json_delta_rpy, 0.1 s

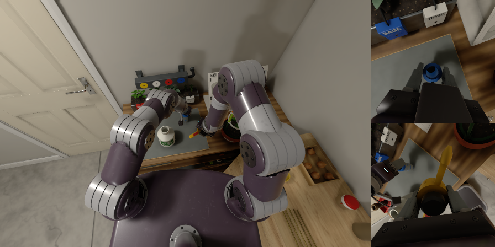R 413 -90 210, 35 9 -93, -48 -83 -27, 62. L 597 3 111, 41 -14 -90, -32 -95 0, 46. Base. Camera 12 0 946, 51 0 -86, 1 -100 0

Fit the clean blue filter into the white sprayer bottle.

{"right": {"grip": 0.54}, "left": {"position": {"x": -3.3, "y": 3.9, "z": 16.7}, "grip": 0.44}}
